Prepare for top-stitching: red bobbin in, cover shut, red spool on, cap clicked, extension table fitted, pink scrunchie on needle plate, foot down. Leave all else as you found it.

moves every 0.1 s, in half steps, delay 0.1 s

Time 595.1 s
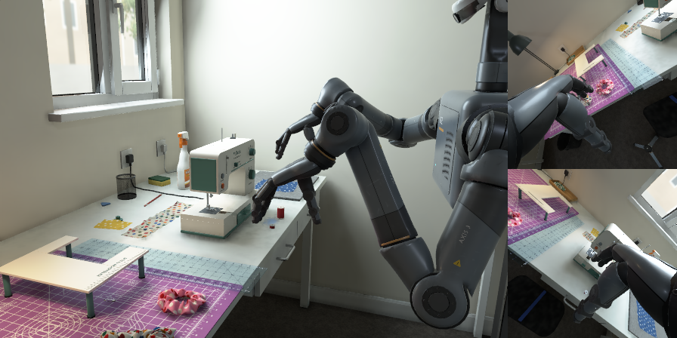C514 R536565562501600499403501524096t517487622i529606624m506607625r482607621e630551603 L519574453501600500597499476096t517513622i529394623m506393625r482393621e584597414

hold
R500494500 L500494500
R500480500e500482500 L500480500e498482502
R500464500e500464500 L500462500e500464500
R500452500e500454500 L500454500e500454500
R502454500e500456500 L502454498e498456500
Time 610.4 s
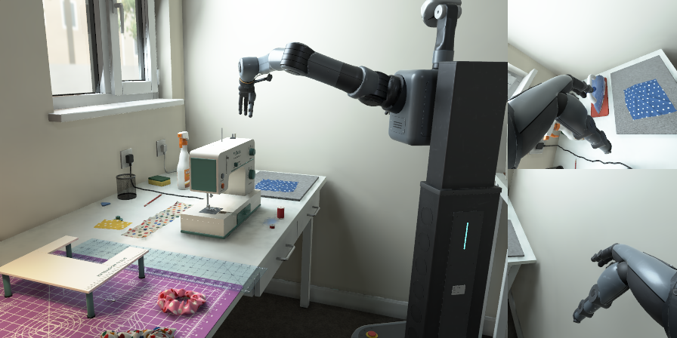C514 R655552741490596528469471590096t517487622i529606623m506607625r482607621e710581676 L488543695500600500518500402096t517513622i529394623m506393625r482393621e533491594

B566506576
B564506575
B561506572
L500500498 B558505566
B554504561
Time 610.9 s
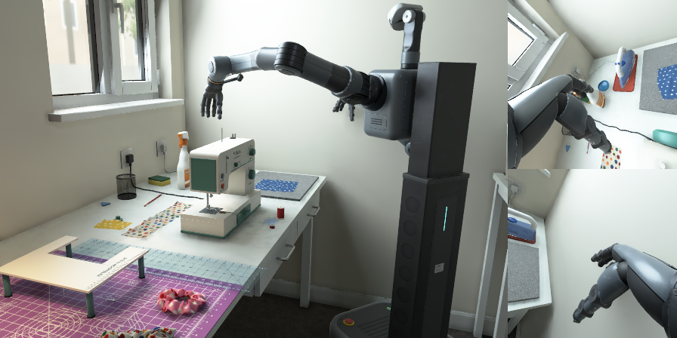C514 R601552766483596524444471577096t517487622i529606623m506607625r482607621e674581719 L455543672500600500546500411096t517513622i529394623m506393625r482393621e529491589

B550504557
B547504553
R502498498 L500498498 B543503546
B538502538
L502498502 B533502532
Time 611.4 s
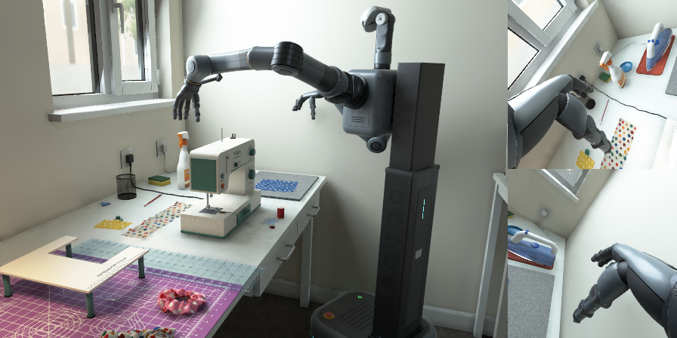C514 R557552774478596519428471562096t517487622i529606623m506607625r482607621e640581743 L435543649500600500565500424096t517513622i529394623m506393625r482393621e526491585

B528501527
R506498499 B523501521
B517501514
L502498502 B512501509
B506501504
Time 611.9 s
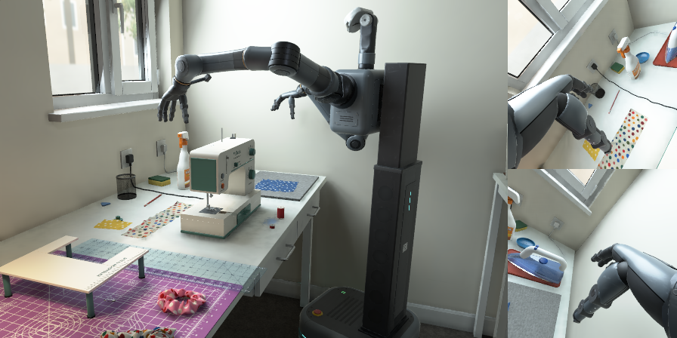C514 R536552774476596517421471555096t517487622i529606623m506607625r482607621e624581751 L428543638500600500572500431096t517513622i529394623m506393625r482393621e524491584

hold
L504498499
hold
hold
hold
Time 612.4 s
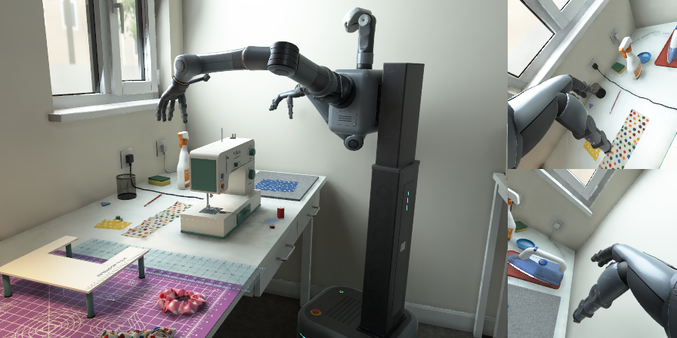C514 R536551775476596517422470555096t517487622i529606623m506607625r482607621e624581752 L427543639500600500572500431096t517513622i529394623m506393625r482393621e524491585

hold
hold
hold
hold
hold
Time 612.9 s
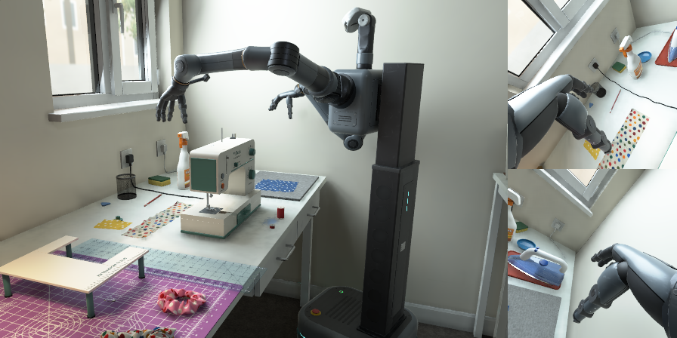C514 R535552775476596517421471554096t517487622i529606623m506607625r482607621e623581752 L427543638500600500573500431096t517513622i529394623m506393625r482393621e524491584

B502500503
B507500514
B515500531
R496502499 L496502497 B523501546
R492502497 L495504495 B529501553
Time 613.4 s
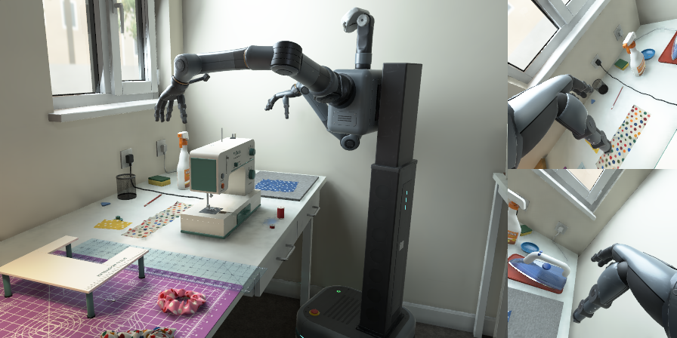C514 R524551771474595515418470548096t517487622i529606623m506607625r482607621e610581755 L427543627500600500578500437096t517513622i529394623m506393625r482393621e528491579

B532501556
B532501558
L502498500 B531501559
R502498498 B527501552
B521500540
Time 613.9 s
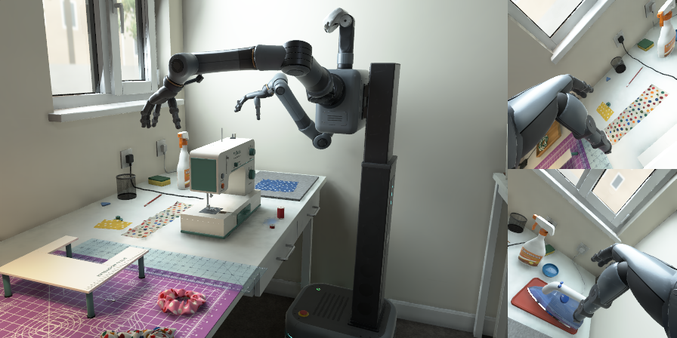C514 R487552755472596509409471528096t517487622i529606623m506607625r482607621e576581760 L426543592500600500590500456096t517513622i529394623m506393625r482393621e536491569

R502498500 L502500500 B512500524
L503498505 B506500508
R509498505 L505494509 B510500498
B523500491
B539499484
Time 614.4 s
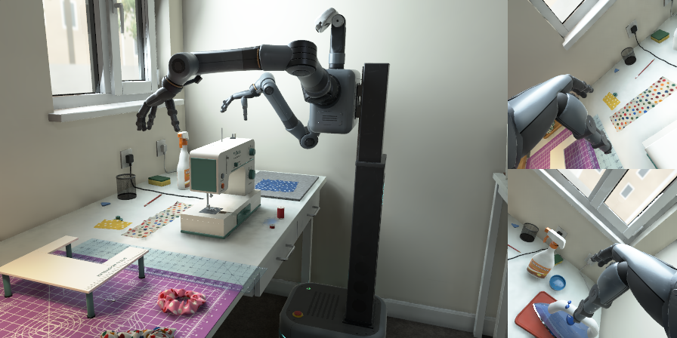C514 R478551750471595507407470523096t517487622i529606623m506607625r482607621e565581761 L426542585500600500592500462096t517513622i529394623m506393625r482393621e532491570

R483508504 B550498476
L483510508 B555498473
R495504507 B554498475
B548498479
B536498484
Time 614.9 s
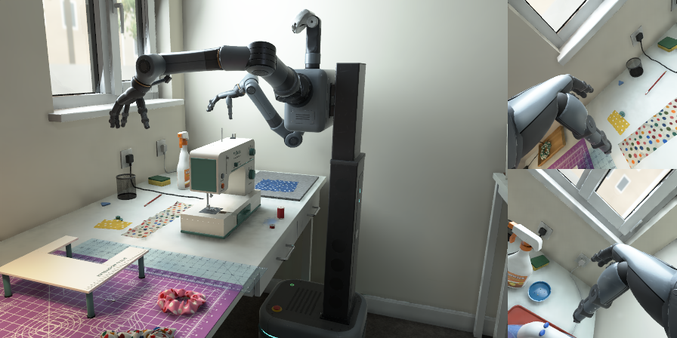C514 R456552769472596509409471529096t517487622i529606623m506607625r482607621e546581773 L391544608501600500589499455096t517513622i529394623m506393625r482393621e498491585

L509496493 B520499492
R505496495
hold
L509494495
hold
